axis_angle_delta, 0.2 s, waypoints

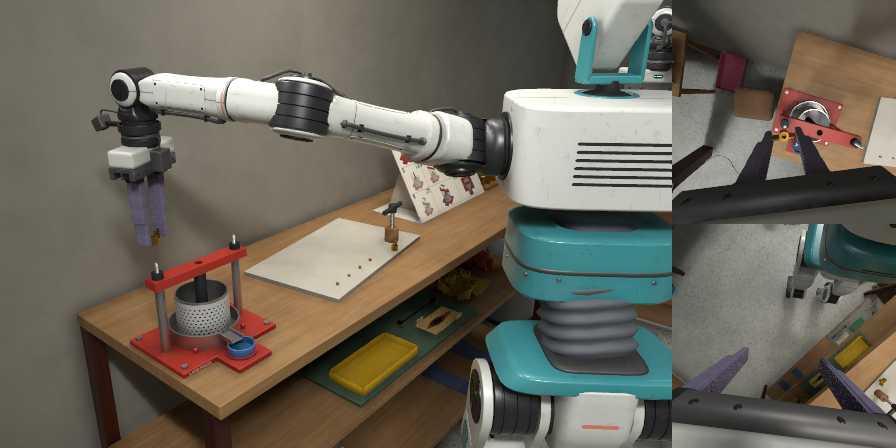R 350 -200 351, 0 0 -100, 0 100 0, 128. L -1 782 256, 0 0 -100, 97 -22 0, 41. Base. Camera -948 401 645, 93 5 -36, 6 -100 0

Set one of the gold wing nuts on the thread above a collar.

left position: 0.1 0.0 -1.2; gripper: 0.1
base: 0.0 0.0 0.0
